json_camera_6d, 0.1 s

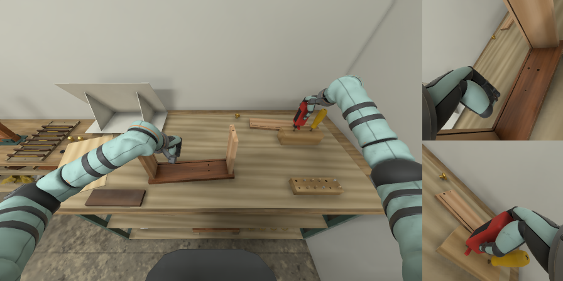R 413 -118 659, -2 67 74, 5 -74 67, 35, tips 12 15 104, 16 63 105, 4 63 105. L -127 54 553, 0 69 72, -34 68 -65, 0, tips 18 -37 68, 14 -40 105, 5 -36 62. Base. Head 0 42. Camera 582, 0 -69 -73
{"right": {"position": [0.413, -0.118, 0.659], "rotation": [-0.998, -0.053, 0.023, 0.055, -0.738, 0.673], "gripper": 0.035, "thumb": [0.012, 0.015, 0.104], "index": [0.016, 0.063, 0.105], "middle": [0.004, 0.063, 0.105]}, "left": {"position": [-0.127, 0.054, 0.553], "rotation": [0.939, 0.247, -0.238, -0.343, 0.680, -0.648], "gripper": 0.000, "thumb": [0.018, -0.037, 0.068], "index": [0.014, -0.040, 0.105], "middle": [0.005, -0.036, 0.062]}, "base": [0.000, 0.000, 0.000], "head": [-0.001, 0.732]}

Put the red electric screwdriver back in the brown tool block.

{"right": {"position": [0.413, -0.119, 0.658], "rotation": [-0.998, -0.053, 0.023, 0.055, -0.737, 0.674], "gripper": 0.022, "thumb": [0.013, 0.021, 0.103], "index": [0.016, 0.059, 0.105], "middle": [0.004, 0.061, 0.105]}, "left": {"position": [-0.127, 0.054, 0.553], "rotation": [0.939, 0.247, -0.238, -0.343, 0.680, -0.648], "gripper": 0.000, "thumb": [0.017, -0.037, 0.068], "index": [0.014, -0.040, 0.105], "middle": [0.005, -0.036, 0.062]}, "base": [0.000, 0.000, 0.000], "head": [-0.001, 0.732]}
